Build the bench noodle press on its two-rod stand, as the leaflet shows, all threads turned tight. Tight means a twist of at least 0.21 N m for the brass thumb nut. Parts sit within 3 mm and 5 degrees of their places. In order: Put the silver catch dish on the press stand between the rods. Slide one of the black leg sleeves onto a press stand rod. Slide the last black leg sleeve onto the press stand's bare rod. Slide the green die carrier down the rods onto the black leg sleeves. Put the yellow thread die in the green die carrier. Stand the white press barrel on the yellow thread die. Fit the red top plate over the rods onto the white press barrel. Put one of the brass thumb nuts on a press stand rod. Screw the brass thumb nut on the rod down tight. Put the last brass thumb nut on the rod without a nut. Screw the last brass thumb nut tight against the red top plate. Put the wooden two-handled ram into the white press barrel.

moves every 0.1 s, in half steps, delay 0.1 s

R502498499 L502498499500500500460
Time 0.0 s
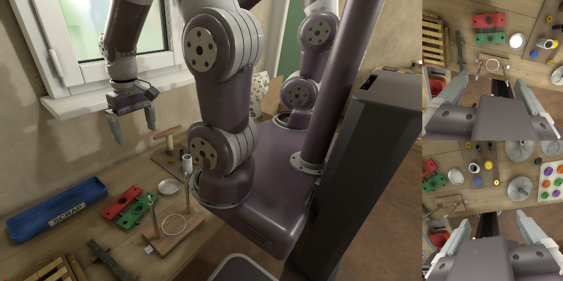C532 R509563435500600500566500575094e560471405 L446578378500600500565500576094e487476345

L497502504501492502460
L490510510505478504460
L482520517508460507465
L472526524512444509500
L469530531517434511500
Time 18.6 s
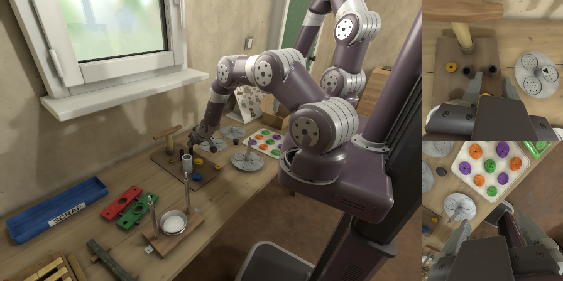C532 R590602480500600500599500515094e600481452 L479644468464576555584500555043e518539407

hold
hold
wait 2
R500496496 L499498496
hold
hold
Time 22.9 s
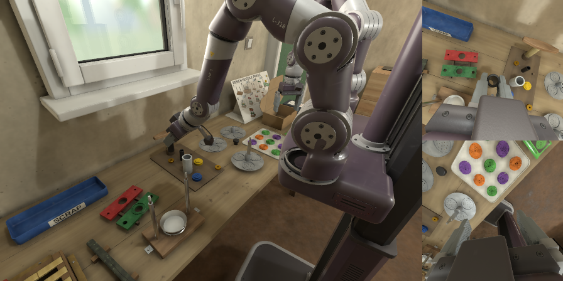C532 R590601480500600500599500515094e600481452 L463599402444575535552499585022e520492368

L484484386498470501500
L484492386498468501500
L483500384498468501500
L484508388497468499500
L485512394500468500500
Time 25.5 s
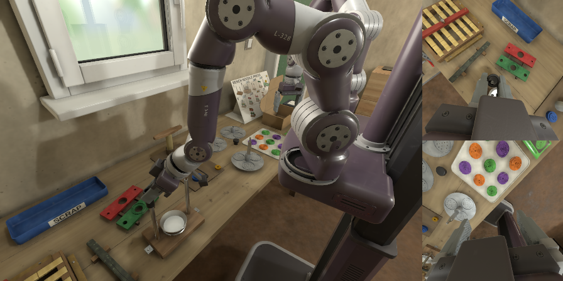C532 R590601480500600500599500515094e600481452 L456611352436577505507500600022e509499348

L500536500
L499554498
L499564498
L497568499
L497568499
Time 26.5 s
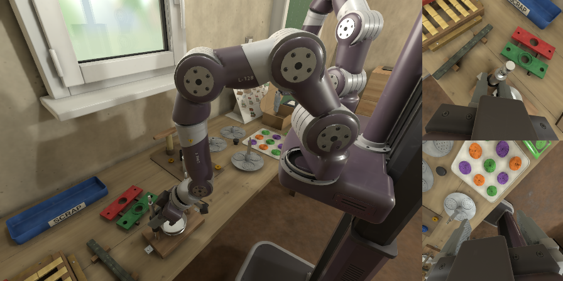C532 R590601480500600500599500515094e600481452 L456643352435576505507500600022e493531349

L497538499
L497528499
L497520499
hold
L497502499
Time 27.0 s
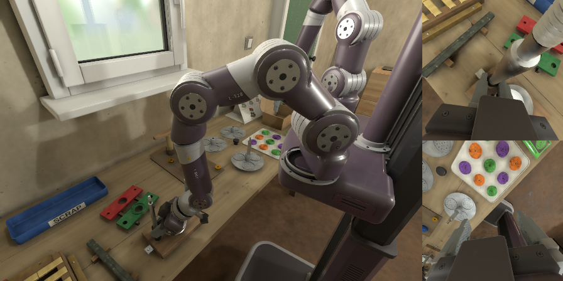C532 R590601480500600500599500515094e600481452 L456651352435576505507500600022e492538349

hold
hold
L497502499499500498520
hold
hold
hold
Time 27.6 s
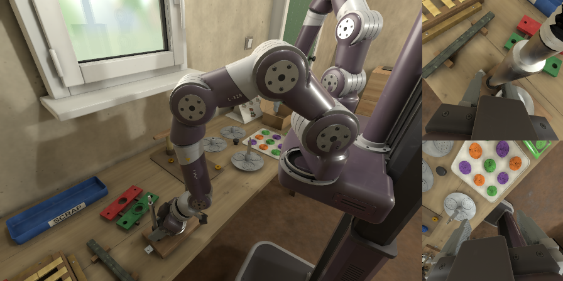C532 R590601480500600500599500515094e600481452 L455652352436576505507500600042e491538350

hold
hold
hold
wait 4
L503498501
hold
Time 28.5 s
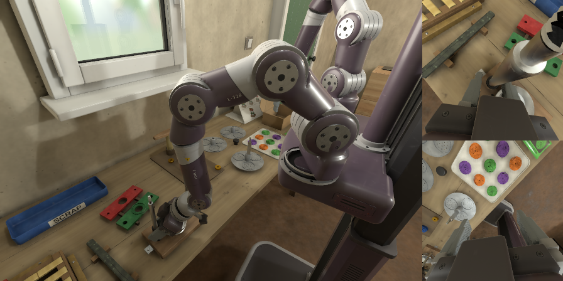C532 R590601480500600500599500515094e600481452 L456652352436577504507500600042e491538350

hold
hold
R483506496503490501460 L514484499
R460514492508478503460 L529468497499500498500
R437522488511468506460 L543448494499500492500
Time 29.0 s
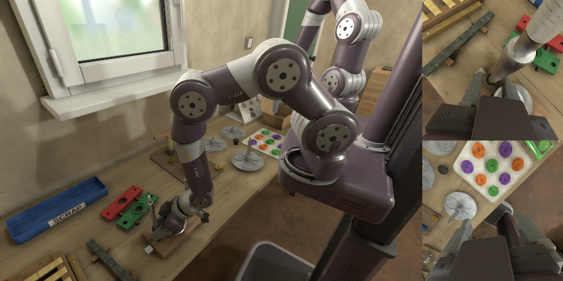C532 R587602479500600501598500520073e599481452 L458649352436577504507500600042e492537350

R417528485514460508484 L556434489500498483500
R405534483514456509500 L564424484498496473500
R398536482516454513500 L568420482498496467500
R396536480516456513500 L572418481500494461500
R394536477514460514500 L572418481499494460500
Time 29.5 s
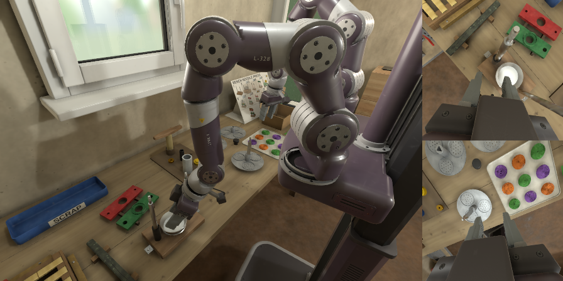C532 R564611476490599512583502555042e585487453 L473631349454589502505500600042e500513348

R390536476514464514500 L574416480499494458500
R392534476513466516500 L573418482499494460500
R393534477513468516500 L570418481500494461500
R393536479511470517500 L564424484501494463500
R393536479512472519500 L551440489501494470500
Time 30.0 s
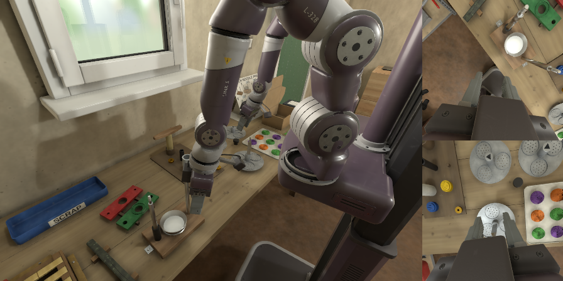C532 R535621471473595518562502579042e567498451 L492609344487599500499500600042e520487345

R395534479510474520500 L537458490500494478500
R395534479509476518500 L519478495
R395534479509478518500e434552491 L508494499500500496500e504498500
R395534479509480518500e458530497 Le494500500
R396536480510480520500e449562485 Le495498498
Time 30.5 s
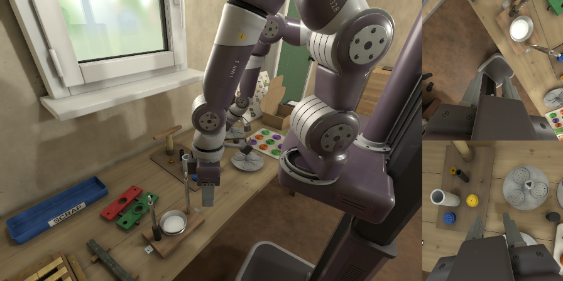C532 R507631465456588518542502591042e551512448 L498602343500600500496500600042e528481344

R398536480510482520500 L502498499
R400534479509484518500
R402530480507486519500
R412530483507486517500
R434528491504490511500
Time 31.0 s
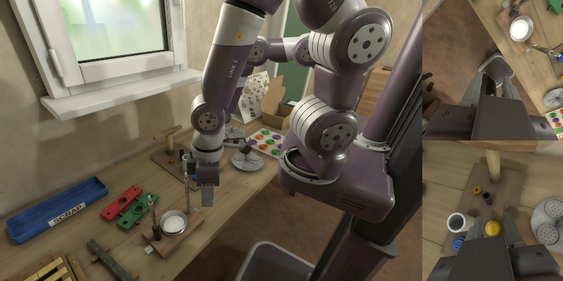C532 R479641460440578517528500596042e540530443 L498602342500600500496500600042e528481344

R459526499503496507500
R481514501
hold
hold
hold
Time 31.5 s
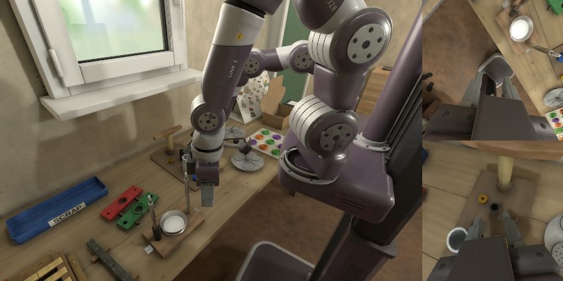C532 R471645460437575517525499597042e537539442 L498602342500600500496500600042e528481344

hold
hold
R503500503
L503498501
R503498503
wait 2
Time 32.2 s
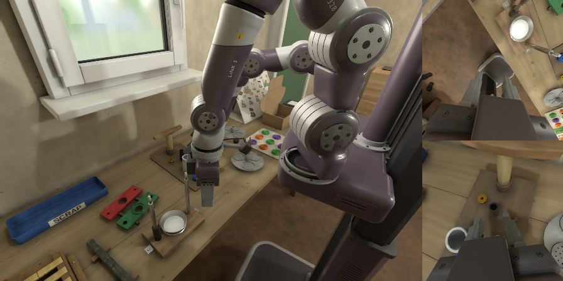C532 R471645460436575517525499597042e537539442 L498602343500600500496500600042e528481344

hold
R491506505
R479516512498500501500
R471526513498502501500
R470530512
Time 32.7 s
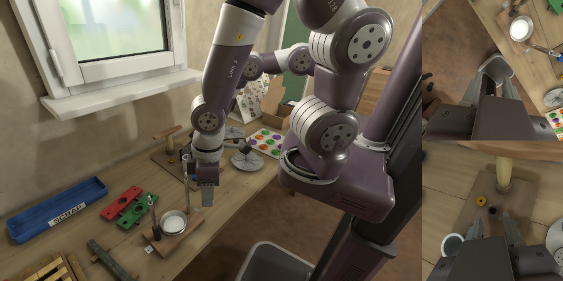C532 R468648462436575517526500597042e537542443 L498602343500600500496500600042e528481344

R478526509
R485518506
R493508503
R500502500
hold
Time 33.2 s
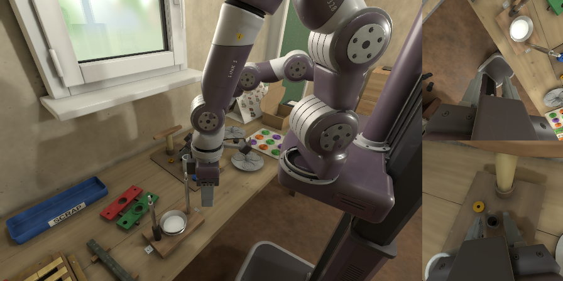C532 R463654463437575517526500597042e536552444 L498602343500600500496500600042e528481344

hold
R503498501500500500460
R503498501500500500460
R502498499500500500467
R502498499
R503488501
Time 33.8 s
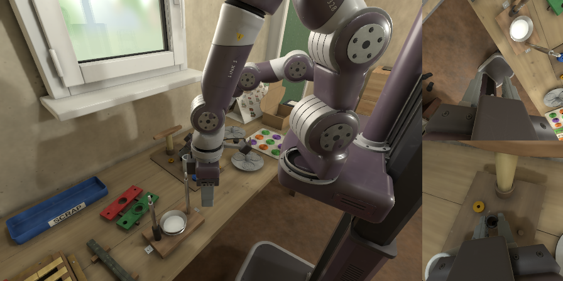C532 R463654463437576517526500597022e535552443 L498602343500600500496500600042e528481344

R503468501
R507444495
R514424486500498500500
R521412477500496500500
R529408469500494500500
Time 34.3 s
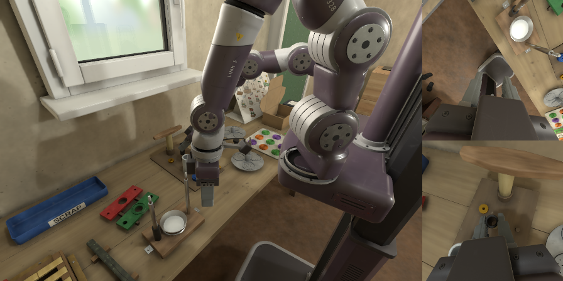C532 R465641462436575517525500597022e536541443 L498602343500600500496500600042e528481344

R534408461500494500500
R540412454499492498500
R546420448499492498500
R552428441500490500500
R560440434500488500500
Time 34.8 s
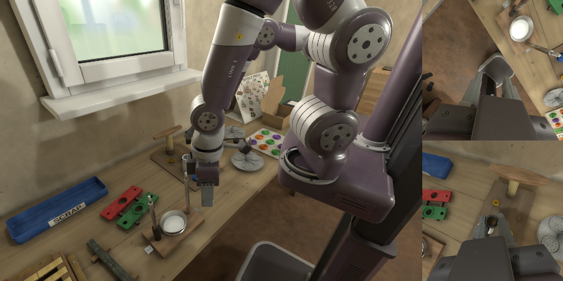C532 R475618450436575513519500598022e544516437 L498602343500600500496500600042e528481344

R562450429500486500500
R565456425497484499500
R566458423497482499500
R566460423500482500500
R566462423500480500500
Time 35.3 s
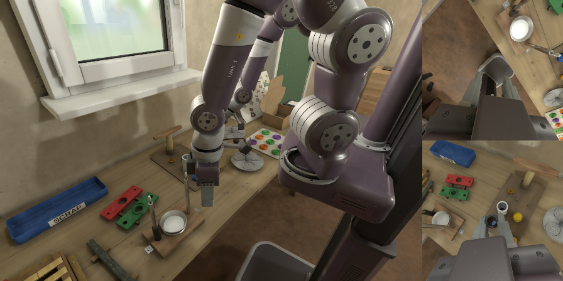C532 R492606430434575504505500600022e555499427 L498602343500600500496500600042e528481344

R563462426500480500500
R562462429497480499500
R553468438497482499500
R540476454500486500500
R524486473500490500500
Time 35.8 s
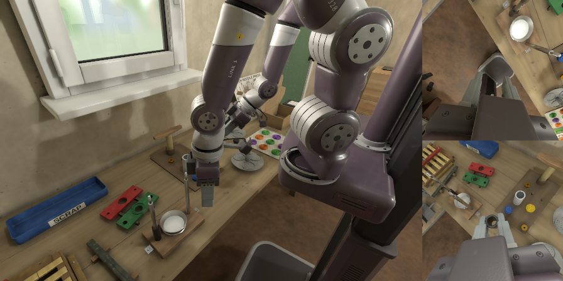C532 R508596411435575493488500599022e570488418 L498602342500600500496500600042e528481344

R511494489
hold
hold
hold
B500503499
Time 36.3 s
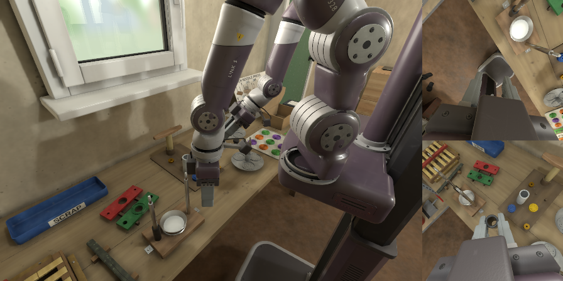C532 R509595410435575491486500599022e571487418 L498602343500600500496500600042e528481344

B500512496
B500524491
B501537486
B502547483
B502555481
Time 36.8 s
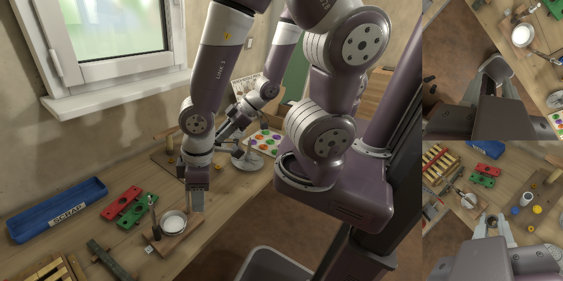C532 R502595401435575493490500599022e563487407 L489601335500600500500500600042e518481335

B502559479
B502559478
B502557479
B501552481
B501545484
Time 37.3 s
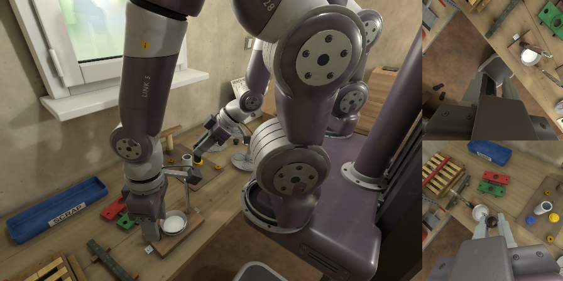C532 R485595383434576499498500600022e548487385 L466602318500600500507500600042e496481316

B501535487
B501523492
B500510496
R507498505
hold
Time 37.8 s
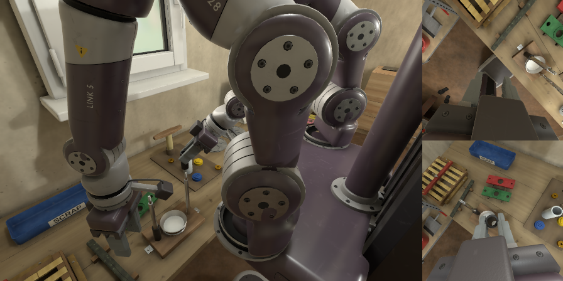C532 R479596378434576500500500600022e542487378 L459602313500600500510500599042e489481310

hold
hold
hold
hold
hold
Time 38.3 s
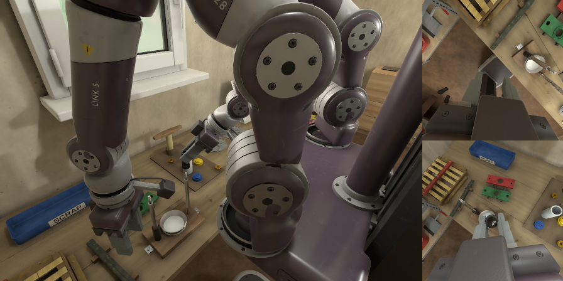C532 R479596378434576500500500600022e542487377 L459602313500600500510500599042e488481310

hold
hold
R500510500
R499520498501500502500
R499514498
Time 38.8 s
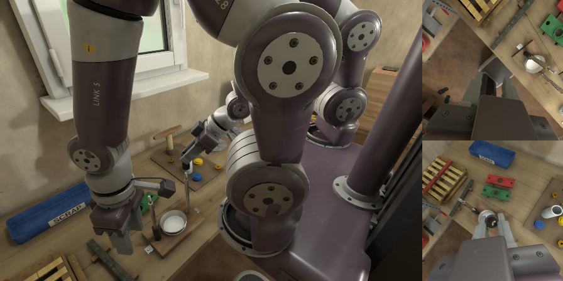C532 R479597378434575500500500600022e541488377 L459602313500600500510500599042e488481310

hold
hold
hold
R503510501497500499500
R501522502496500498500
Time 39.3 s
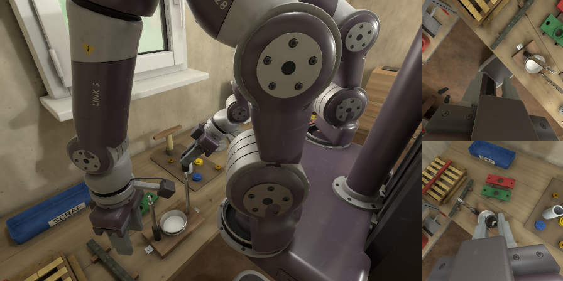C532 R479598378434575500500500600022e539489377 L459602313500600500510500599042e488481310

R501528502
R500528500
R502526499
R504524500
R503518501
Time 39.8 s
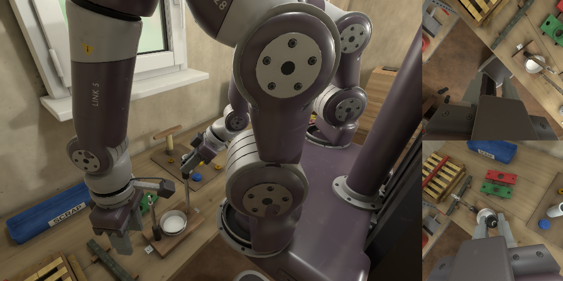C532 R478607377435576499500501600022e532496378 L459602313500600500510500599042e488481310

R503514501
R503512501
R503510501
R503506501
hold
